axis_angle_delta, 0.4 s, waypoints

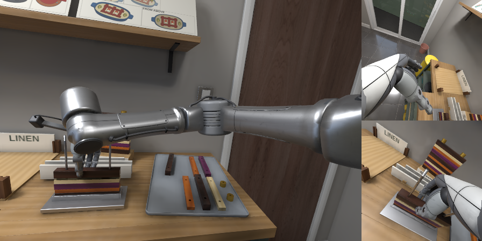R 719 -62 108, 5 9 -99, 83 -56 -1, 19, tips 16 32 134, 25 68 136, 6 68 135, -11 68 132. L 575 230 370, 64 -49 -59, -36 -87 33, 104, tips 9 10 133, 25 -112 135, 7 -113 135, -11 -113 131. Base. Camera 195 89 386, 66 -72 -21, -72 -69 9

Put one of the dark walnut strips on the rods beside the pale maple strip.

right position: 0.0 0.0 -0.8; rotation: 0.50 -0.87 0.01 0.1; gripper: 2.4; thumb: 0.0 -0.2 -0.1; index: 0.0 0.2 0.0; middle: 0.0 0.2 0.0; ring: 0.0 0.2 0.0
left position: 0.0 0.0 0.0; rotation: 0.60 -0.80 0.01 0.1
base: 0.0 0.0 0.0
